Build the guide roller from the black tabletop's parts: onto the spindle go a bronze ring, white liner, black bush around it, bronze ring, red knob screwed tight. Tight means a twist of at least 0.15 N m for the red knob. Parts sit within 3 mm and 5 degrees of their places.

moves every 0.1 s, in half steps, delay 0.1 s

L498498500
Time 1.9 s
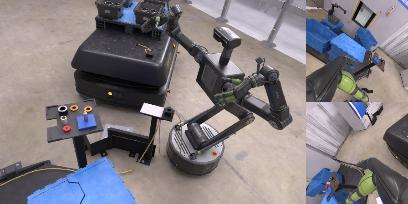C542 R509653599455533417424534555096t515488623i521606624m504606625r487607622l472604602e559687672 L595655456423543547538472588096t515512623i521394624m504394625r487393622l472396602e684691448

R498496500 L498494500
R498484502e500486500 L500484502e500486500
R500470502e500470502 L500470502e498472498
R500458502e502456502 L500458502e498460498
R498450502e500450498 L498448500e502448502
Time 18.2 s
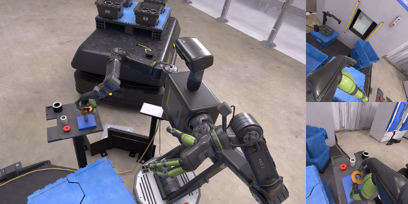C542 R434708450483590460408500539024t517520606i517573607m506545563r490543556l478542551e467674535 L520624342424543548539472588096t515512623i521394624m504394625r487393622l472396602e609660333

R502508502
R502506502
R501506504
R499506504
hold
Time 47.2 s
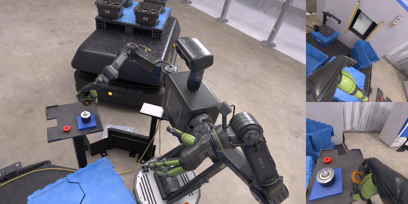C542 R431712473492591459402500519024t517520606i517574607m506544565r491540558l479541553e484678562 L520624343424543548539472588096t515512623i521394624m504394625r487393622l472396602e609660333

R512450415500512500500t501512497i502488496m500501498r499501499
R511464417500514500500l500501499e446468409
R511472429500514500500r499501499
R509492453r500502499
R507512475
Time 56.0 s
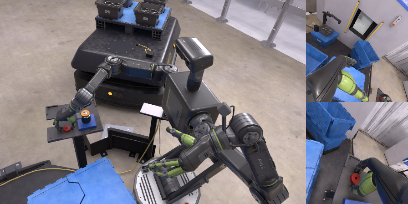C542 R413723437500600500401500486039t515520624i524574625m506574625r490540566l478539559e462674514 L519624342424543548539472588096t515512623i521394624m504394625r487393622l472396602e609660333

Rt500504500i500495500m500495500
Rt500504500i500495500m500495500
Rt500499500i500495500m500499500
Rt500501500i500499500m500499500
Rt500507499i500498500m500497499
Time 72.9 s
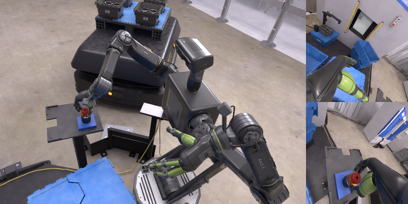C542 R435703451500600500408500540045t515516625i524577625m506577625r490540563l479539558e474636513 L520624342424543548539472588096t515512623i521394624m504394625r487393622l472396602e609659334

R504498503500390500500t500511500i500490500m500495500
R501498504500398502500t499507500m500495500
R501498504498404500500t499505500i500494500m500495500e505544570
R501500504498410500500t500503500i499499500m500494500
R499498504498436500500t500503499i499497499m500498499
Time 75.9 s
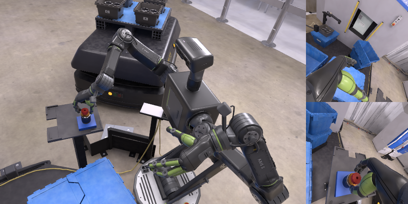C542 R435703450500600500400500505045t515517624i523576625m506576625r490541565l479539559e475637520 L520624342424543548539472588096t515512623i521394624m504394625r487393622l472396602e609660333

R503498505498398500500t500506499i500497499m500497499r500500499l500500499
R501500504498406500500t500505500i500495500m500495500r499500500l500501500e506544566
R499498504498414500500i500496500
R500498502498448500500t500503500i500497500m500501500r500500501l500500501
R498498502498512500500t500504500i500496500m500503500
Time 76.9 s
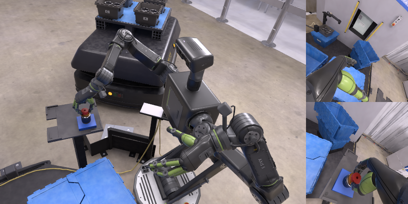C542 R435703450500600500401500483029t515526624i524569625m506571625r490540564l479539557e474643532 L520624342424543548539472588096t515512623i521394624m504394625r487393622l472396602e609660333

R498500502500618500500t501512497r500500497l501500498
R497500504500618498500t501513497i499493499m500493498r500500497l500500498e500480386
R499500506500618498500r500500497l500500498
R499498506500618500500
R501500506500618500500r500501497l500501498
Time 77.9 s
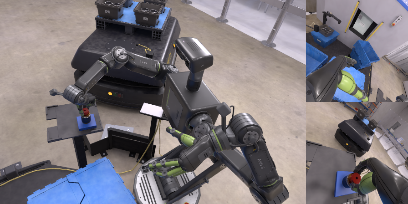C542 R434703451500600500518500598032t516523625i524569625m507571625r490540559l479540553e472645487 L519624342424543548539472588096t515512623i521394624m504394625r487393622l472396602e609659333

Rt500493500i500507500m500505500r500500502l500500502
R499498504r500500504l501499503
Rt499497500r500500504
Rr499501503l501499502
R502498502498488500500r500500502l500500502
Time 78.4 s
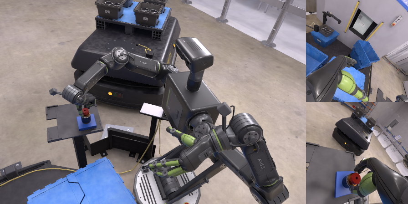C542 R434703451500600500520500598045t515517625i524577625m507577625r490540563l479538556e472646487 L519624342424543548539472588096t515512623i521394624m504394625r487393622l472396602e609659333

R500498502500464500500r500500502
R500498502500436502500r500500502l500500501
R500498502500406502500l500500501e510460547
R502496502500390500500
R504496501500384500500l500501501
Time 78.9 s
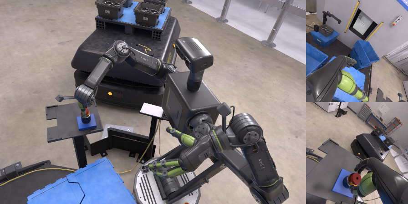C542 R434704451500600500464500593045t515517625i524577625m507577625r490540566l479538559e473640493 L519624342424543548539472588096t515512623i521394624m504394625r487393622l472396602e609660333

R504498501500384500500
R504498501500384502500e506490599
R504498501500384500500
R504498501500384500500
R504498503500388500500t500506500i500490500m500489500e508534603
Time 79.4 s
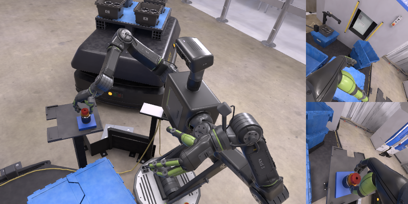C542 R435703450500600500401500510045t515517625i524577625m507577625r490540566l479539559e474636518 L520624342424543548539472588096t515512623i521394624m504394625r487393622l472396602e609660333

R503498505498396500500
R501498504498404500500t500505500i500494500m500495500
R501500504498412500500t500505500m500500499
R502500502498432500500t500505500
R502500502498494500500t500503499i500496499m500496499e502500502
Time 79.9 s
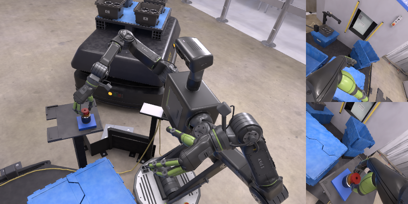C542 R435703451499600500426500433032t515523625i524569626m507570626r490540566l479539559e476647540 L519624342424543548539472588096t515512623i521394624m504394625r487393622l472396602e609660333

R500500502500552498500t500508498i499494499m500493499r500500497l500500498
R500500502500584498500t500510497i499493498m499492498l501500497e493472458
R498500502500596500500t501510498r500500497
R498500502500606500500t502511497i499493498r500500497l501501497
R497500504500614500500t502513497m500492498r500500497
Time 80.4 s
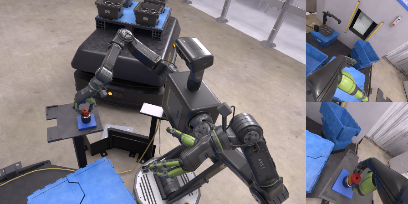C542 R435703450500600500403500477029t515524624i524567625m506569625r490540563l479539557e475643533 L520624342424543548539472588096t515512623i521394624m504394625r487393622l472396602e609660333

R497500504500616500500r500500497l500500498
R499500504500618500500r500500497l500500498e496484387
R499500504500618498500l500500498e502488389
R499500506500618498500r500501497l500501498
R499500506500616498500
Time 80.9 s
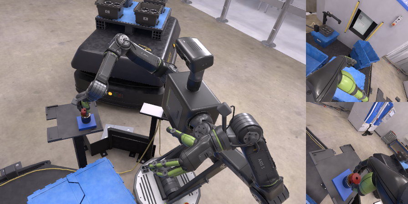C542 R434703451500600499435500576028t515524624i524567625m506568625r490540558l479540553e473638505 L520624342424543548539472588096t515512623i521394624m504394625r487393622l472396602e609660333

R501500506500614500500t500512497m500494498
R501500504500600500500t500506499i500498500m500497499r500500501
R501500504500574500500t500499500i500501500m500501500r500499501l500499501e500524457
R501500504500526500500t501497500i500503500m500502500
R502498502500474500500t501496500i500505500m500504500
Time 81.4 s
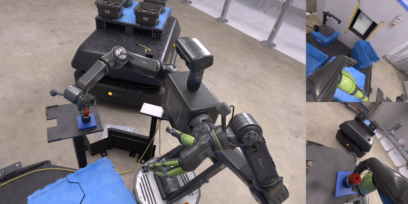C542 R434703451500600500515500599031t515523624i524568625m506570625r490540558l478540552e472645488 L519624342424543548539472588096t515512623i521394624m504394625r487393622l472396602e609659333

R502498500498430500500t500494500i500508500m500508500r500500502l500500502
R502498500498402500500m500506500r500500504l501499503e511458551
R502498500500388502500t500498500m500503500r500499504l501499505
R502496500500382502500r500500502
R502496500500384500500r500500502l500500503
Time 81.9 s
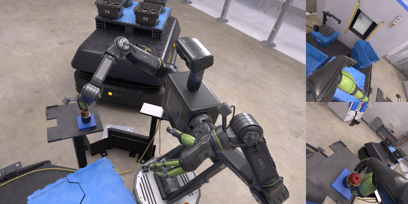C542 R434704451500600500441500581045t515517624i524576625m506577625r491539562l479539557e474638498 L520624342424543548539472588096t515512623i521394624m504394625r487393622l472396602e609660333

R502496502500384500500r500500502
R504498503500384502500e507508607
R504498501500384502500t500502500i500498500m500498500r499501502l500500501
R504498503500390500500t500504500i500496500m500495500
R503498505498398500500t500505499i499498500m500498499l501500500
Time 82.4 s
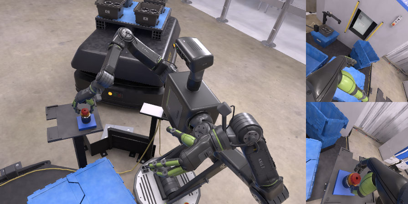C542 R435703450500600500401500485042t515518624i524575625m506576625r490540565l479539559e475638525 L520624342424543548539472588096t515512623i521394624m504394625r487393622l472396602e609660333

R501498504498404500500t500504500i500496500m500495500r500500501l501500500
R501500504498414500500t500504500i500496500m500495500
R499500504498444500500i500496500e502526525
R497500504498506500500t500503500i500496500m500501500
R500498502500560498500t499500500i499500500m500499500
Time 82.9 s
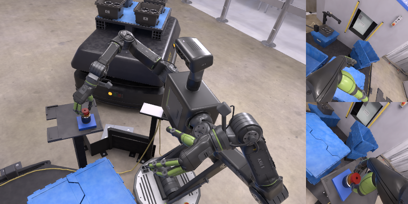C542 R435703451499600499433499426031t516523624i524569625m506570625r490540566l479539560e476649541 L519624342424543548539472588096t515512623i521394624m504394625r487393622l472396602e609660333

R500498500500588498500t500506499i499498500m500496499r500500499l500500499e490474453
R498498500500596500500t501511498i499496499m500493498r500500497l500500497
R498500500500604500500t501513497i499494498m500492497
R496500501500614500500r500500497l501500497
R497500504500618500500t502514497i500494499m500492498r500500497l501501497
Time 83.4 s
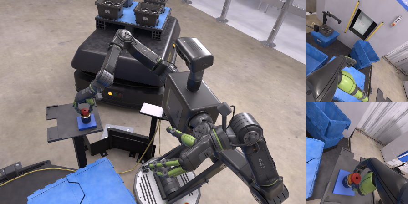C542 R435703451500600499400500502029t515525624i523568625m506570625r490540563l479539557e474641528 L520624342424543548539472588096t515512623i521394624m504394625r487393622l472396602e609660333

R497500504500618500500e498480386
R497500504500618498500r500500497l500500498
R497500506500620498500i499495499l500500498e501508396
R499500506500618498500r500501497l500500498
R499500506500616498500t502512497i499496499m499494498
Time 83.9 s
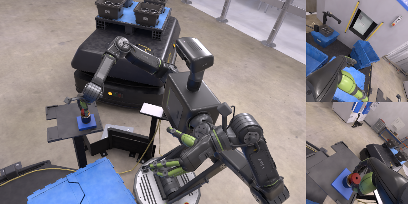C542 R434703451499600499456501590029t514524624i524567625m507569625r490540559l479540553e473639500 L520624342424543548539472588096t515512623i521394624m504394625r487393622l472396602e609659333

R499500506500596498500t501505499i500499499m500498499r500500501l500500501
R501500504500566498500t500499500i500501500m500501500e497524461
R501500504500518500500t500497500i500503500m501503500
R502500502500468500500t501496500i500505500m500505500
R502498500498426500500t501494500i500507500m500507500r500500502l500500502
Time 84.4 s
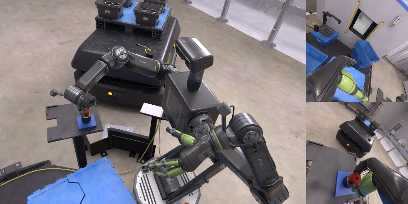C542 R434703451499600500509500600034t514522624i524569625m507572625r490540559l478540554e472645488 L519624342424543548539472588096t515512623i521394624m504394625r487393622l472396602e609659333

R502498500500398500500i500506500m500504500r500500504e510460555
R502496500500386500500r500500504
R504496501500382500500r500501503l500500502
R504496501500382500500t500501500r500500502
R504498501500384500500r500500502l500500502e508494601
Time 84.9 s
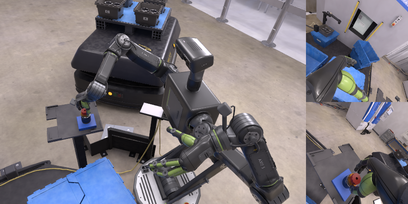C542 R434703451500600500422500562045t515516624i524576625m507577625r490540564l478540557e474637504 L520624342424543548539472588096t515512623i521394624m504394625r487393622l472396602e609660333

R504498501500386500500
R504498503500386500500t500505500i500496500m500495500l501499502
R504498503498392500500i500490500m500490500
R503500505498398500500t500505500m500495500e507544585
R501500504498406500500t500504500i500496500m500495500
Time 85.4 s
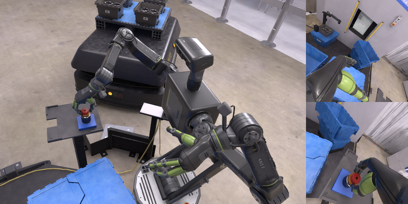C542 R435703451500600500407500463034t515521624i524570625m507571626r490540566l479539559e475641531 L520624342424543548539472588096t515512623i521394624m504394625r487393622l472396602e609660333

R502500502498414500500t500504500i500501500m500500499
R501500504498436500500t500499500i499500500m500499499
R502498502498470500500t501505499i499497500m500497499
R502498502t501510498i499494499m500493499r500500497l500501498
R502498502500500500500t501514497i499493499m500492498l501500497
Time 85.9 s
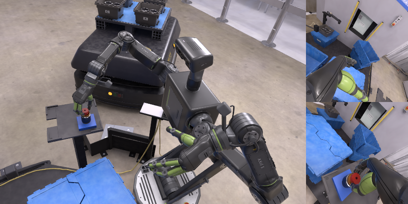C542 R435703451500600499440499420031t515523624i523569625m506570625r490540566l479539559e475651542 L519624342424543548539472588096t515512623i521394624m504394625r487393622l472396602e609660333

Rt501511498i500495499m500493498r500500497l501500497
R502498502500518500500t500508498i500496499m500495498r500500497l501500498
R500498500500550500500l500500498e506464479
R500498500500576498500r500500497l500500498e501460464
R500498500500590500500t501510498l500500498e491472450
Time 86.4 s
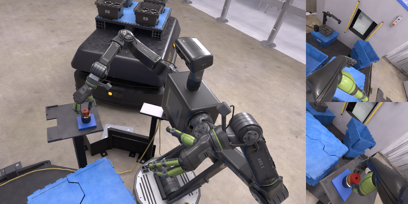C542 R435703451500600500423500436029t514524624i524567625m507569625r491540561l479539555e476648540 L519624342424543548539472588096t515512623i521394624m504394625r487393622l472396602e609660333

R500498500500598500500t502511498i499496499m499494498r500500497l500501498
R498498500500608500500t502512497i499495499m499493498l500501498
R498498502500614500500t503513497m500492498r499501498
R498498502500618500500m500493498l500501499
R498500502500618498500e499482384
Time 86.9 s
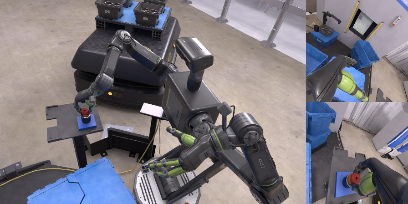C542 R434703451500600499404500528029t515524624i524567625m506569625r490540557l479540552e473640521 L520624342424543548539472588096t515512623i521394624m504394625r487393622l472396602e609660333

R497500504500618498500r500501499l500501499
R499498504500618498500
R499500504500618498500
R499500504500612498500t501509498i499496499m500495498r500501500e497534426
R501498504500590498500t500503500i500499500m500499500r499500500
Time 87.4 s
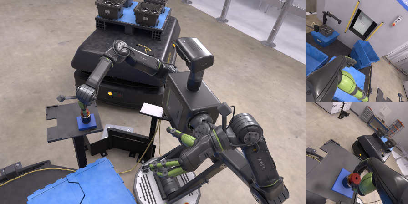C542 R434703451499600500481500598029t515524624i524567625m506569625r490541556l478541551e472641495 L520624342424543548539472588096t515512623i521394624m504394625r487393622l472396602e609659333

R501498504500558498500t500499500i500501500m500501500r500499500
R502500502498508500500t501497500i500504500m500503500e504496491
R502500500498458500500t501495500i500507500m500505500r500500501l500500501
R502498500500418500500t501494500i500508500m500507500r500500504l500499501
R502496500500394500500t500496500i500505500m500505500l501498505
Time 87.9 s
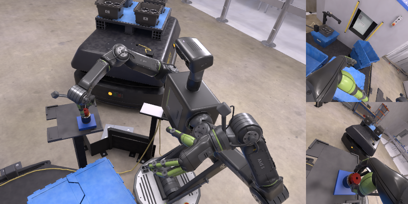C542 R434704451500600500492500600039t515520624i524573625m506574625r490541557l478541552e473643489 L519624342424543548539472588096t515512623i521394624m504394625r487393622l472396602e609659333

R502496500500384500500m500502500r500499506l500499503
R502498500500384500500l500499502
R504498501500384500500r500500504l500500502e507484595
R504498501500386500500r500500502
R504498501500384500500r500500502
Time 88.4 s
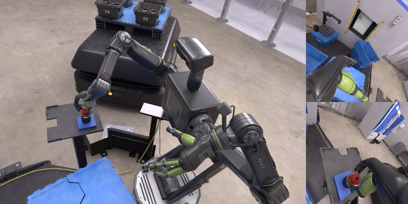C542 R434703450500600500409500540045t515517624i524576625m506577625r490540564l478539556e474636510 L519624342424543548539472588096t515512623i521394624m504394625r487393622l472396602e609659333

R504498503498386500500t500507500i500493500m500493500l501500503e507530609
R503498505498394500500t500503500i500499500m500499500
R503498505498400500500t500501500i500499500m500499500
R501500504498408500500t500504500i500495500m500495500
R499500504498418500500t500504500i500495500m500495500
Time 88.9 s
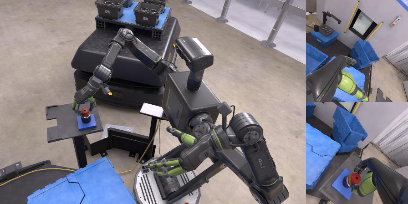C542 R435703450500600500417500444039t515520624i524574625m506574625r490540566l479539559e476644536 L520624342424543548539472588096t515512623i521394624m504394625r487393622l472396602e609660333

R499500504498468500500t500504500i500495500m500495500e501514514
R498500502498532500500t500501500i500499500m500499500
R500498500500574500500t500506499i500497499m500497499r500500499l500500499e498470465
R500500500500592498500t501512498i499495499m500495498r500500497l500500497
R498500502500602500500t502514496i499493498m500493497
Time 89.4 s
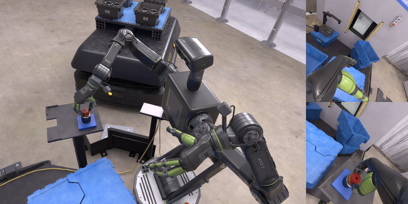C542 R435703450500600500416500445031t515523624i524568625m506570626r490540566l479539559e476645538 L520624342424543548539472588096t515512623i521394624m504394625r487393622l472396602e609660333

R498498502500608500500t502512497r500500497l501500497
R495498503500616500500t502513497i499493499m500491498r500500497
R497498504500618500500r500500497l501501498
R499498504500618498500t501514497m500492498r500500497l500500498e496492389
R499500506500618498500i499494498r500500497l500500498
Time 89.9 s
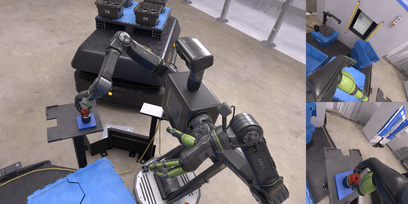C542 R434703450499600499414500552028t515525624i524567626m506569626r490540561l479540554e473638513 L520624342424543548539472588096t515512623i521394624m504394625r487393622l472396602e609660333

R499500506500618498500e498516402
R501500506500618498500r500501498l500501498
R501498504500608500500t501509498i500497499m500496498r500501499l500500499
R503498505500584500500t500502500i500499500m500499500r500500501l500500501
R503498505500546500500t500498500i500502500m500502500e501514472
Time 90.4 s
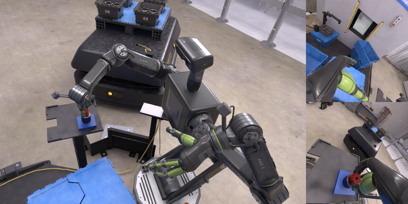C542 R434703451500600500502500600029t515524624i524567625m507569625r491540558l479540552e472643490 L519624342424543548539472588096t515512623i521394624m504394625r487393622l472396602e609659333

R502498502500496500500t500496500i500504500m500503500
R502498500500448500500t500493500i500509500m500507500r500500501l500500501
R502498500500410500500r500500503l500499503
R500498502500390502500t501497500r500500504l500499504
R502498500498384500500l500499504e508462577
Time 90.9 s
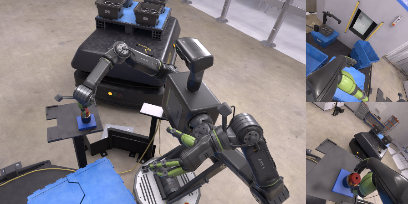C542 R434703451500600500479500598043t514518624i524575625m507576626r491540560l478540554e473641492 L520624342424543548539472588096t515512623i521394624m504394625r487393622l472396602e609659334

R502498500500384500500r499501503l501499502
R504498501500384502500r500500502l501500502
R504498501500384500500r500500502
R504496503500384500500e508518611
R504498503498386500500t500510500i500491500m500494500
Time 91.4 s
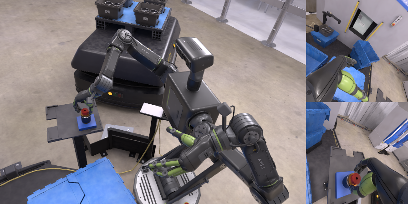C542 R434703450500600500401500515045t515517624i524576625m507577626r490540565l479539559e474636517 L520624342424543548539472588096t515512623i521394624m504394625r487393622l472396602e609660333

R504498503498394500500i500490500r500500501
R501498504498402502500t500505500i500495500m500494500
R501498504498410500500t500499500i500497500m500494500
R499498504498424500500t499503499i499498500m500497499e500534535
R497498504498480500500t500510498i499495499m500496498r500500497l500500498
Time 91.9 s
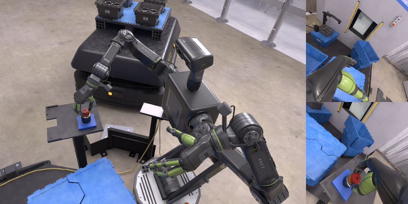C542 R435703450500600500429500430031t516523625i524568625m507570626r490540566l479539559e476647539 L520624342424543548539472588096t515512623i521394624m504394625r487393622l472396602e609660333

R498500502500544500500t500516496i499494498m500495497
R500500502500582500500t500515496r500500497l501500497e495474460
R498498502500594500500t500513497m499494499r500500497
R496498501500600500500t501513497i499493499m499492498r500500497l501500497
R495498503500610500500r500500497
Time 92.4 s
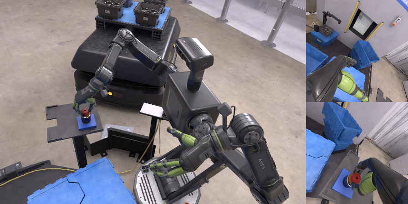C542 R435703450500600500404500474028t515526624i524567625m506571625r491540562l480539556e475643534 L520624342424543548539472588096t515512623i521394624m504394625r487393622l472396602e609660333

R495500503498616500500t501514497m500493498r500500497l500500498
R497500504500618500500r500500497l500500498
R499500506500618498500e500490388
R499500506500616498500
R499500506500616500500r499501499l500501499
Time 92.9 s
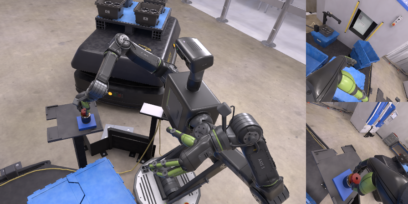C542 R434703450500600499424500565028t516525624i524566625m506570625r491539558l479539553e473638506 L520624342424543548539472588096t515512623i521394624m504394625r487393622l472396602e609659333

R501500506500618500500
R503500507500604500500t500507498i499497499m500497499
R503500507500578498500t501500500i499500500m500499500r501499501l500499501e498526455
R503498505498548500500t500498500i500502500m500502500
R504498503498522500500t501497500i500505500m500504500
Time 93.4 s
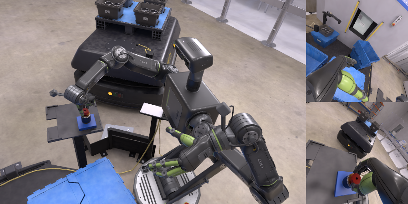C542 R434703451500600500515500599030t515524624i524567625m506570625r491539558l479539552e472645488 L519624342424543548539472588096t515512623i521394624m504394625r487393622l472396602e609659334

Rt500493500i500510500m500508500r500500502l501500502
R500498502500500500500t500493500m500505500r499500504l501499502
Rt500496500i500504500r499500503l500501504
Rt500499500r499501504l500500503
Rr500501504
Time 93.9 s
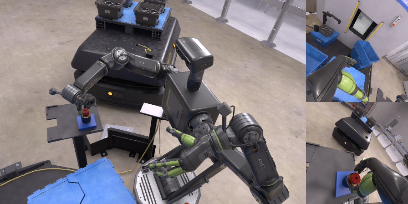C542 R434703451500600500520500598045t515517624i524577626m506577625r490539562l479539556e472646487 L519624342424543548539472588096t515512623i521394624m504394625r487393622l472396602e609659334

R501500504l500500502
Rl500500502
Rr500500501
hold
hold
R502500502500476500500
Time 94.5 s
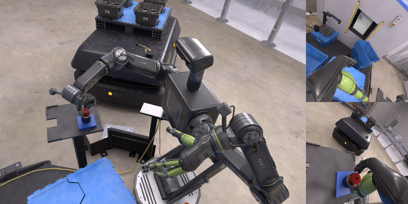C542 R434703451500600500520501598045t515517624i524577626m506577625r490540566l479539559e472646487 L519624342424543548539472588096t515512623i521394624m504394625r487393622l472396602e609659333

R502502502500448500500e509472520
R504498503500420502500
R502496502500396502500
R502496500500384500500
R502498500500384500500
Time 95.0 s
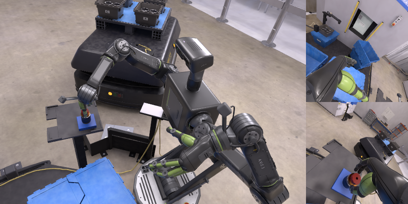C542 R434704451500600500454500589045t515517624i524577626m506577625r490540566l479539559e473639495 L520624342424543548539472588096t515512623i521394624m504394625r487393622l472396602e609660333

R504498499500384500500
R504498501500384500500e508496601
R504498501500384502500
R506498503500388502500t500501500i500499500m500499500
R504498503498394500500t500506499i499497499m500497499r500501499
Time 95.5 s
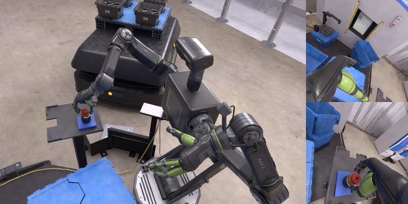C542 R435704450500600500400500500045t515517624i524577626m506577625r490540566l479539559e475637521 L520624342424543548539472588096t515512623i521394624m504394625r487393622l472396602e609660333

R501498504498400500500t500501500i500499500m500499500r500501500
R501498504500406500500t500505500i500497500m500497500e505542562
R501500504500414500500t500499500i500500501m500500501r500500501
R499498504498440500500
R497500504498472500500i500501500m500501500
